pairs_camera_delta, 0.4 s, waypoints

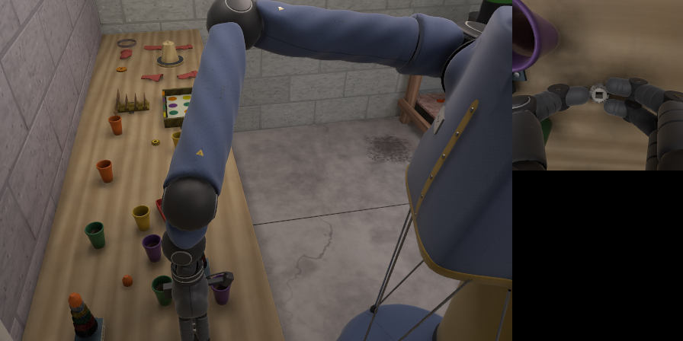R -129 336 889, -1 79 61, 19 60 -78, 18, tips 0 -22 158, 15 19 159, -15 19 160. Camera 1556, 1 -80 -60

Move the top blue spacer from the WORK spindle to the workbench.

position x=+0 y=+0 z=+0 rotation rx=+0.1 ry=-0.2 rz=-0.2 grip=+7 thumb thumb_x=+0 thumb_y=-2 thumb_z=-1 index index_x=+0 index_y=+3 index_z=+0 middle middle_x=+0 middle_y=+3 middle_z=+0
